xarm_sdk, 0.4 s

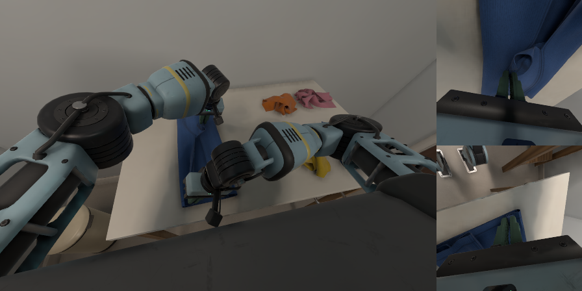R 327 32 842, 1 49 -87, 0 87 49, 6. L 636 -40 847, 26 20 -95, -3 98 20, 6. Base. Head -11 54. Camera 193 -14 1280, 57 -12 -81, -20 -98 0
right.set_servo_cartesian([326.6, 32.1, 841.8, 150.7, 0.5, -180.0])
right.set_gripper_position(46)
left.set_servo_cartesian([635.6, -39.6, 846.9, 168.2, 15.0, 178.4])
left.set_gripper_position(44)
base.move(0.0, 0.0, 0.0)
head.move(-11.5, 54.3)

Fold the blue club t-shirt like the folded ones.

right.set_servo_cartesian([327.3, 29.7, 843.1, 150.7, 0.4, -179.9])
right.set_gripper_position(154)
left.set_servo_cartesian([635.4, -45.0, 847.7, 168.2, 14.9, 178.4])
left.set_gripper_position(154)
base.move(0.2, 0.0, 0.0)
